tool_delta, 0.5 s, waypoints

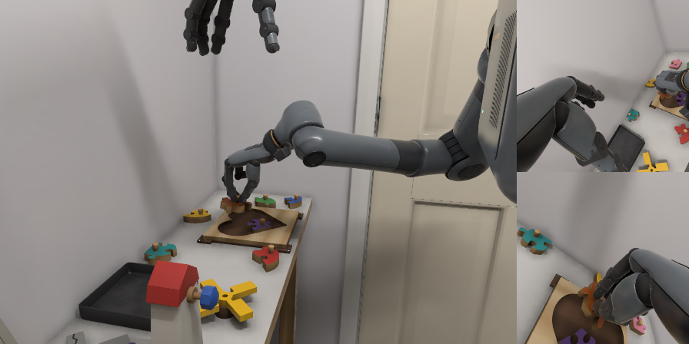R -43 282 814, -15 98 15, -91 -20 36, 2, tips 17 36 123, 24 53 124, 6 56 125, -14 43 56. L -28 -26 577, 0 100 0, 76 0 -65, 96, tips 17 13 122, 29 -106 123, 6 -107 125, -18 -107 121. Base. Camera 376, 0 27 96, 100 -1 0

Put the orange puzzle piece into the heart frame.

R476499516494498559498t501509497i500496498m500494498r500500500 L500500500500500500500 B500500500
